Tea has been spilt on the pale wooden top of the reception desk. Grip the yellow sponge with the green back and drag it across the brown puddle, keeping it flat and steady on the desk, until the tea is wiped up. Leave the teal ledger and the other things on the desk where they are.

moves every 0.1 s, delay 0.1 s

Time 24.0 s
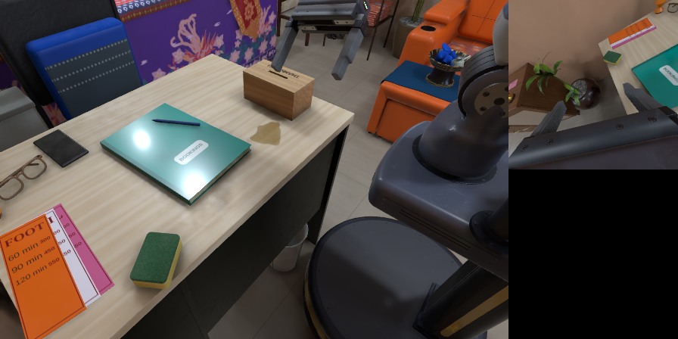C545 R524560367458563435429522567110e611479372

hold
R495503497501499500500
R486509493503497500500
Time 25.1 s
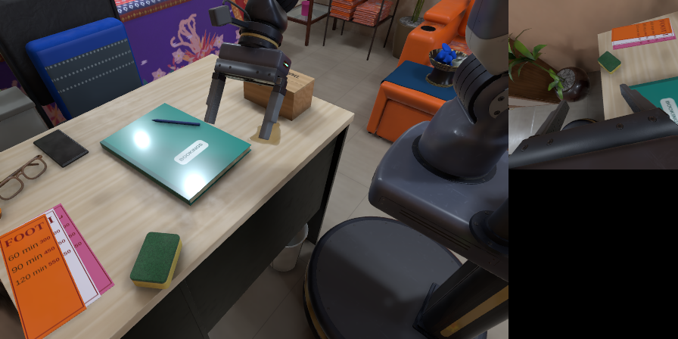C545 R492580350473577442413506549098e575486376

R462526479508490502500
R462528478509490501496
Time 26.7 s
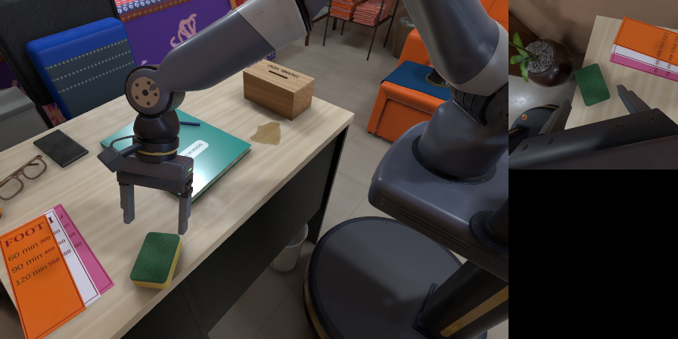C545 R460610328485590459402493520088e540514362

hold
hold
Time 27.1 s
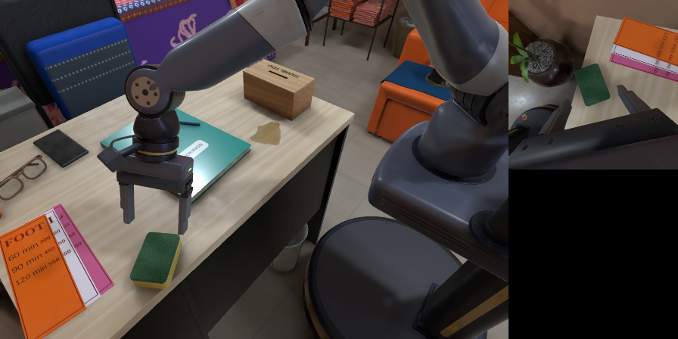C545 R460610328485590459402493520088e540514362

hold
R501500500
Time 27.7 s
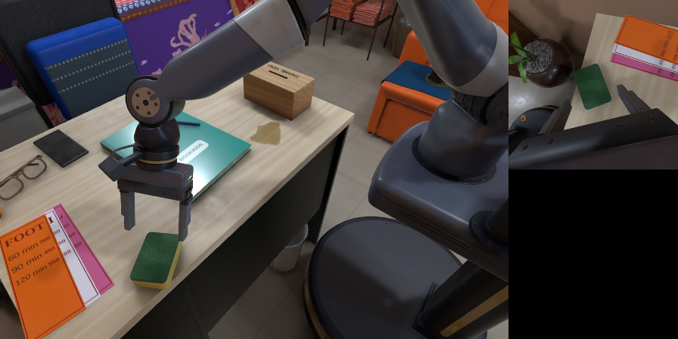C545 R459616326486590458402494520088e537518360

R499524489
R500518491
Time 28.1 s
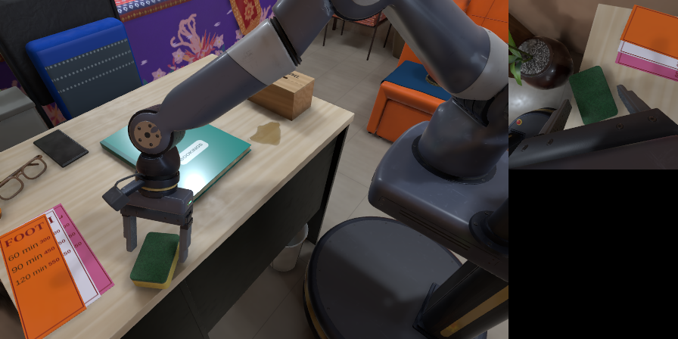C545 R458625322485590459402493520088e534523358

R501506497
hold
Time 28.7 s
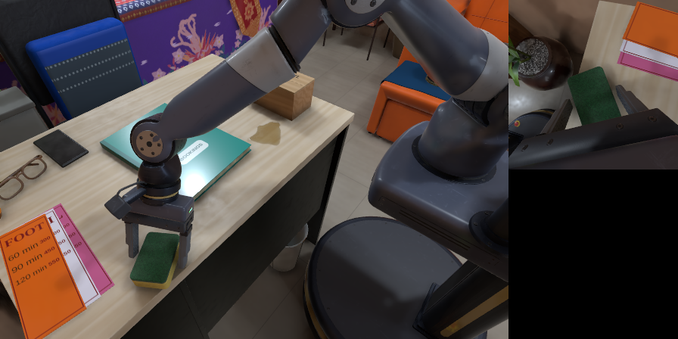C545 R458627321485590458402493520075e534524357

hold
hold
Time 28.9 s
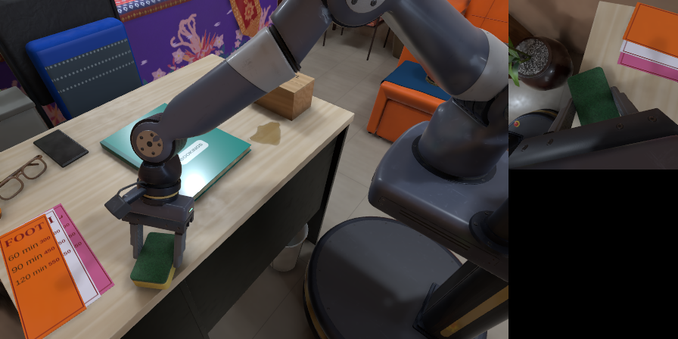C545 R458627321485590458402493520058e534524357

hold
hold
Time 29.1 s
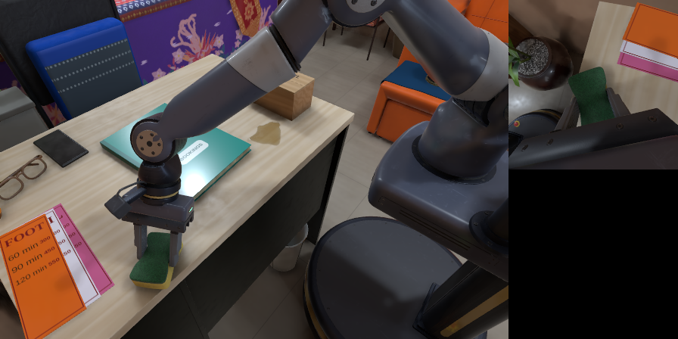C545 R458627321485590458402493520050e534524357

hold
hold
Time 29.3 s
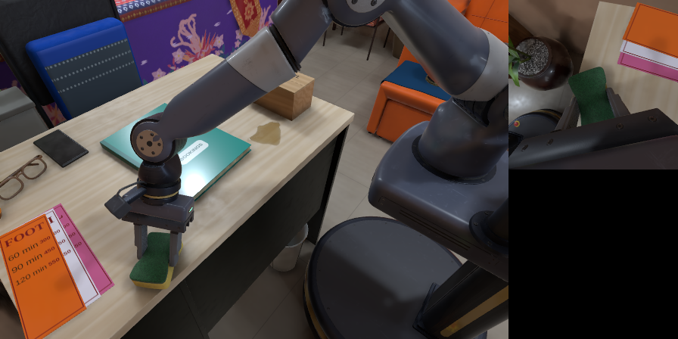C545 R458627321485590458402493520050e534524357

hold
R502488503
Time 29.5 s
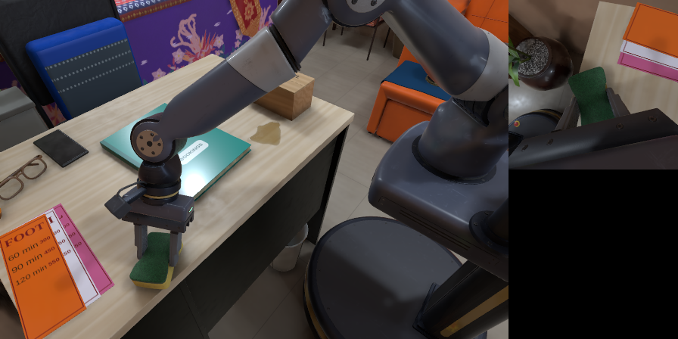C545 R458627321485590458402493520050e534524357

R503476506499501500500
R506470511497505500500
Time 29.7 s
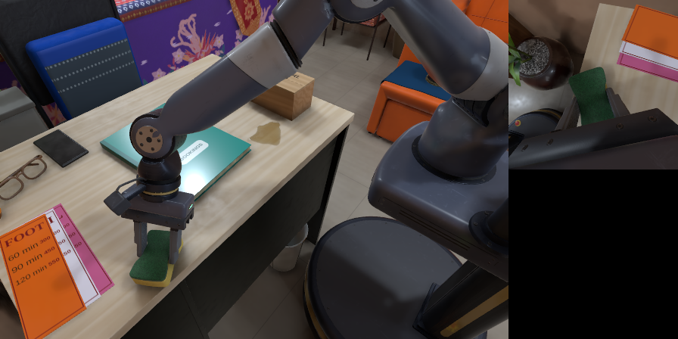C545 R459622322485589458402493521050e535521358

R510472515495510500500
R514478518494514500500
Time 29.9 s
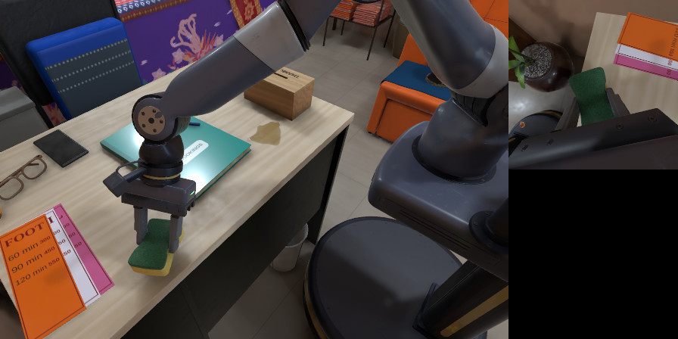C545 R460617324483588457403493525050e537518359

R516485519493516500500
R517492520494517499500
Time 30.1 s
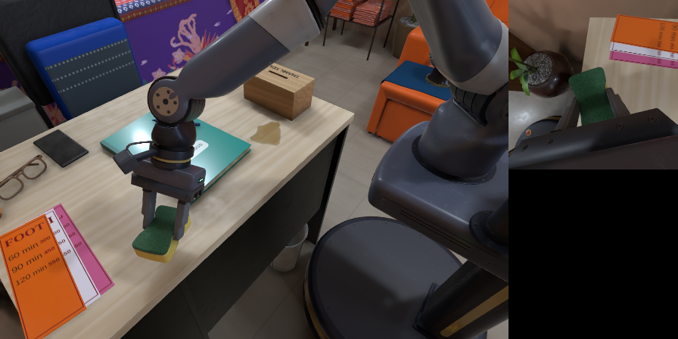C545 R463613328477586454407495537050e541512362

R518496521494517498500
R518498521495517498500
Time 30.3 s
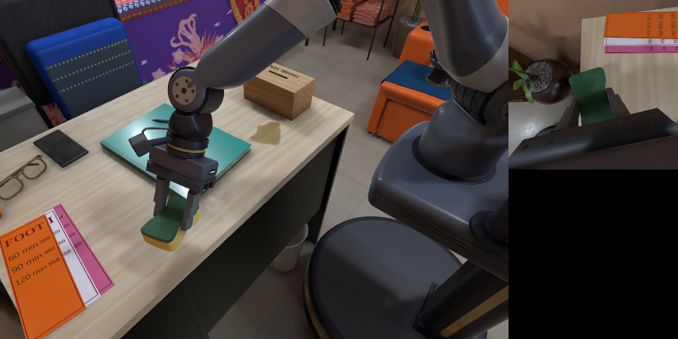C545 R467612333472584454413498549050e545508365

R518499522496517498500
R518499522496518498500
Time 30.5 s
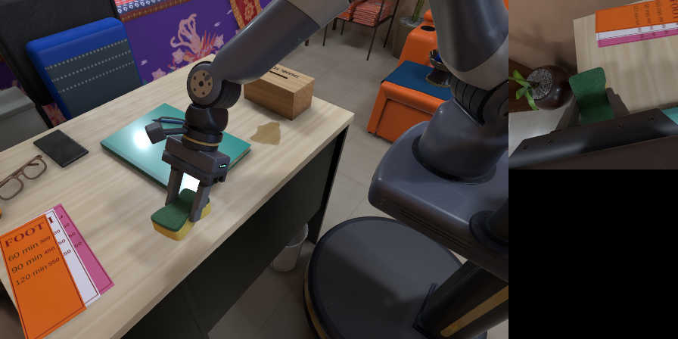C545 R472612338466583455422502562050e549503368

R519499522496518498500
R519499522497518498500
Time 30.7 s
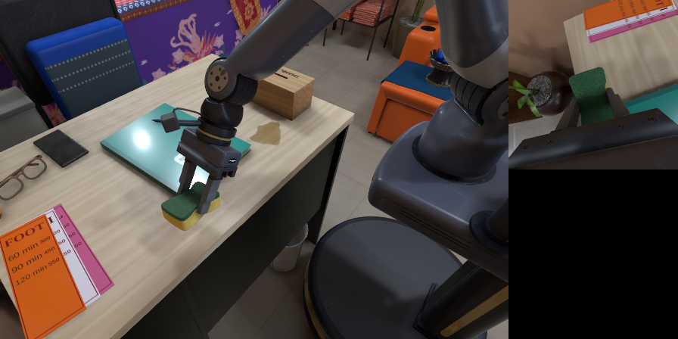C545 R474612342462582457429505570050e551501369

R518499522498518498500
R519499522499518499500
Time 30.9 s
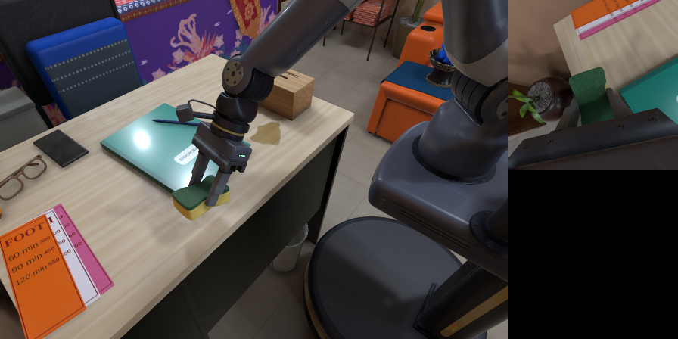C545 R478612347458581460440507579050e554499371

R519499523499518499500
R519499524499518498500
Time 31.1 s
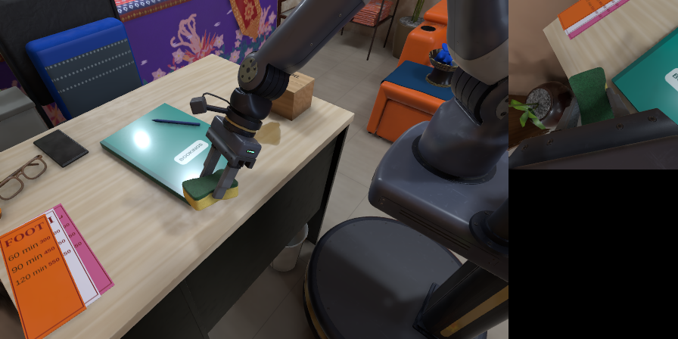C545 R482612352453581465451509587050e558496372

R519500524500518498500
R520500524500518498500
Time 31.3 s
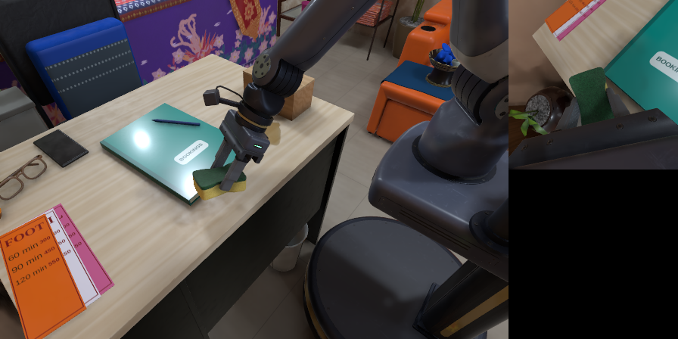C545 R487612359449582473467510594050e562493373

R520500524500518499500
R520500524501518499500
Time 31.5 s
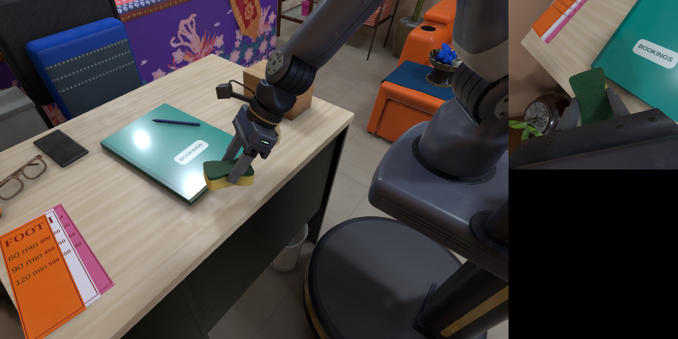C545 R490612362448582478477511597050e564492373

R521500525501518498500
R521500525501518498500
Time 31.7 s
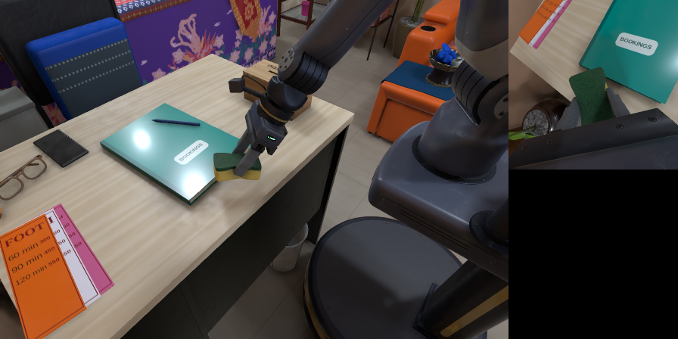C545 R495612368446583486491510599050e567490374

R521500525502518498500
R521500525502518498500
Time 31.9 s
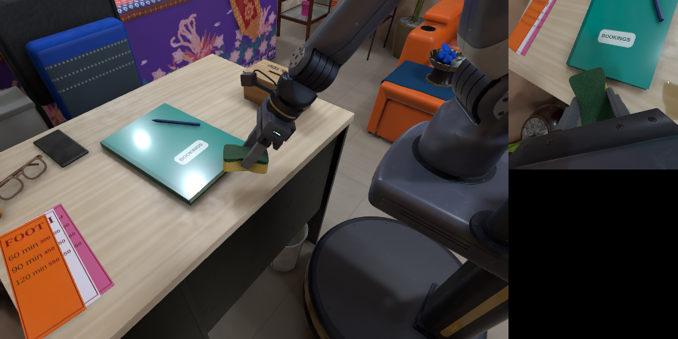C545 R499612373446584494505510599050e570489374

R521500525502518498500
R522501525502519497500
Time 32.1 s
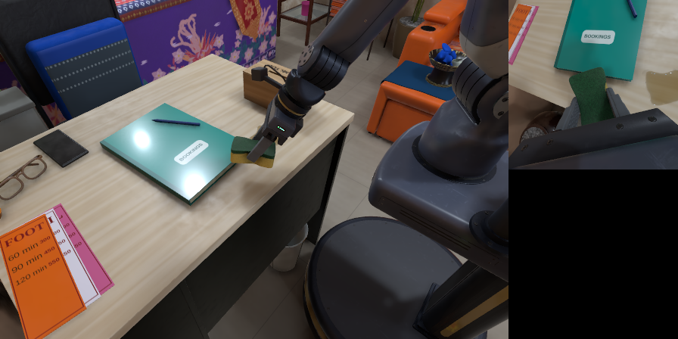C545 R504612379447585503518509598050e572488374

R522501524502519497500
R522500524502518497500
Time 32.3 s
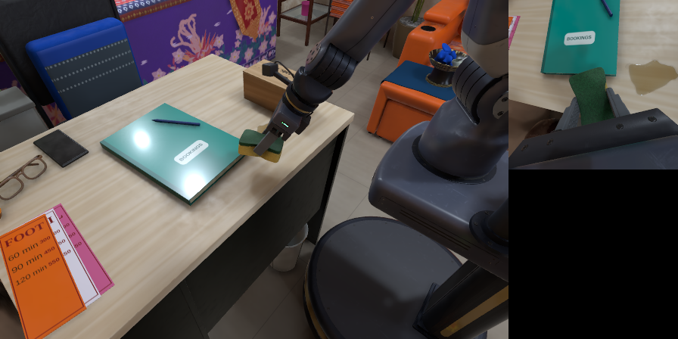C545 R509612385450586513536507593050e575486375

R523500524502518496500
R522500524502518497500
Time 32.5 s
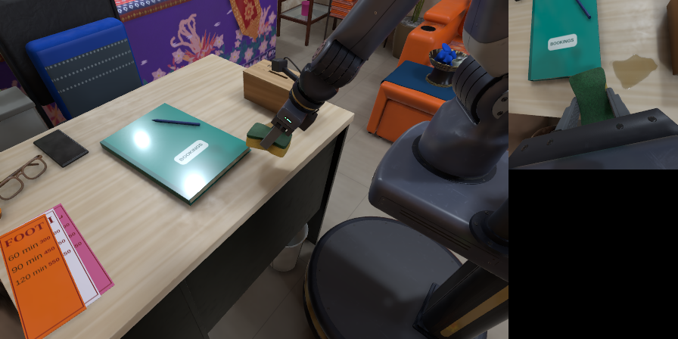C545 R513612389453586519545505589050e576486375

R521500523502518497500
R521500522502518497500
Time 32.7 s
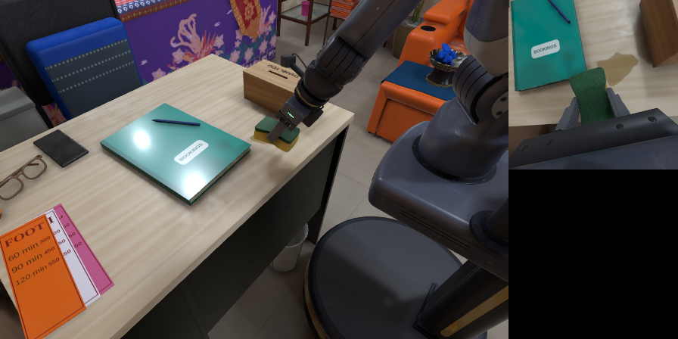C545 R519612396460587528560502580050e578485375

R521500522501519496500
R521500522501518496500
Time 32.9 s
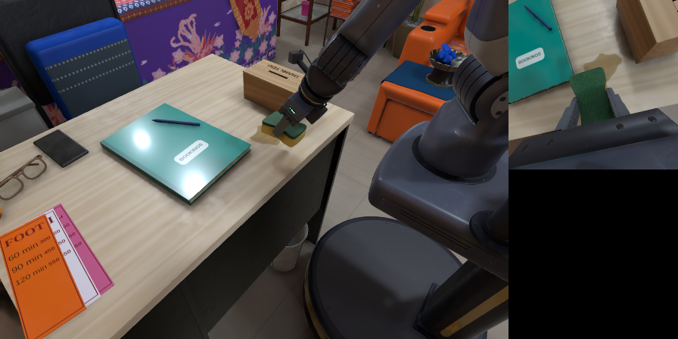C545 R523612401467588534571500571050e579485376

R521502521501518496500
R520505519501517495500
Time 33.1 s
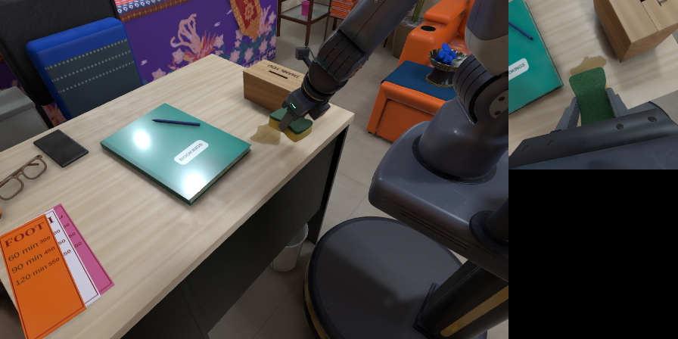C545 R528613405474589538580497561050e579485377

R518511518500516495500
R515523514500510497500
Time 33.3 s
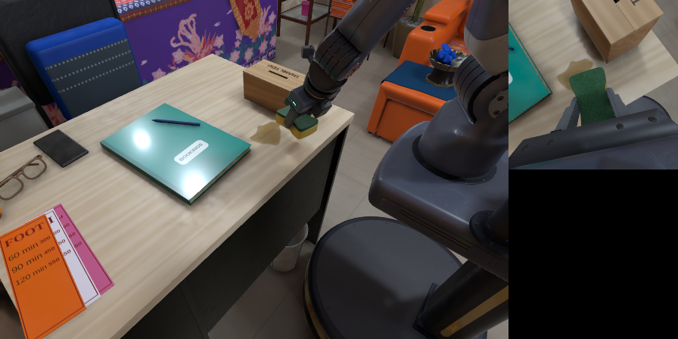C545 R531614408480589540585495553050e578485377

R512532512
R507530506
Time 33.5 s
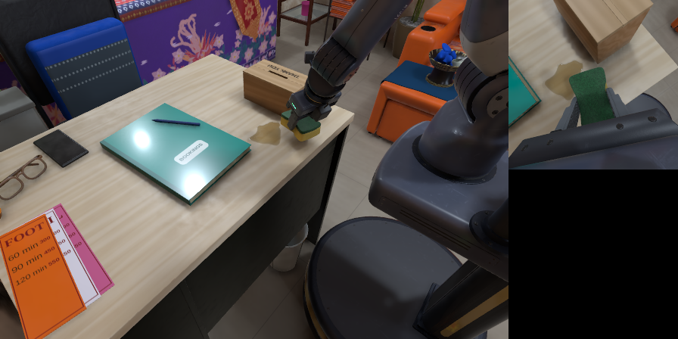C545 R534620411485590541588493547050e573487380

R502521501500500500500
R501510500
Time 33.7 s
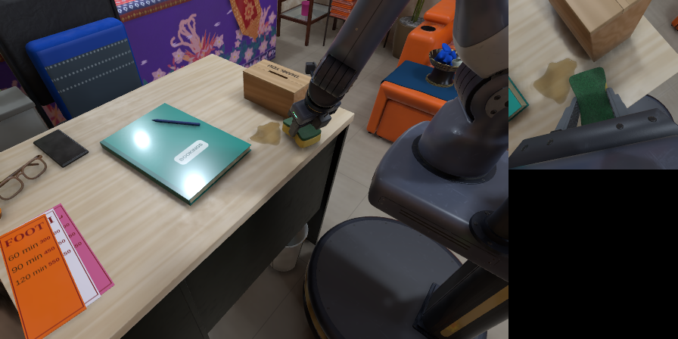C545 R535626412485590541588493547050e566492382

R501503500
hold
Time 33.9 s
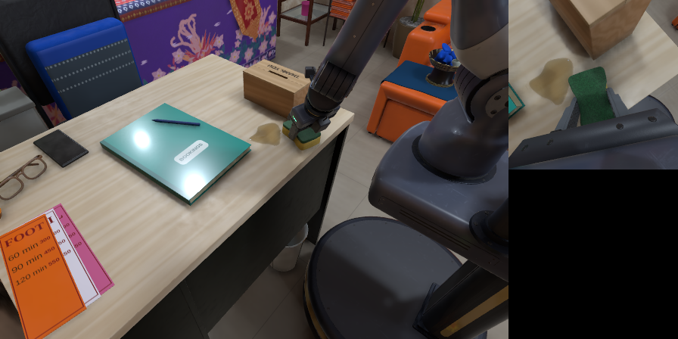C545 R535628412485590542588493547050e563493383

hold
R493501499
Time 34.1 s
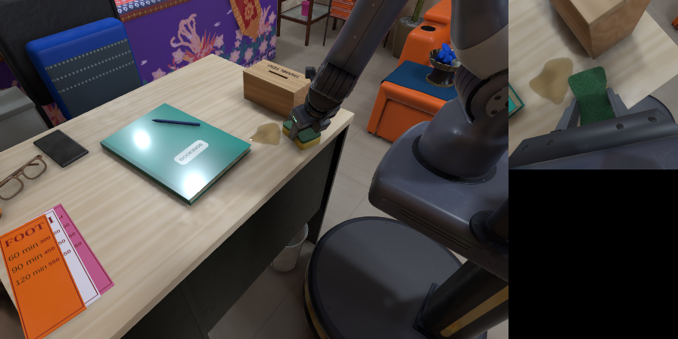C545 R535628412485590542588493547050e563494383

R486502498
R481502497
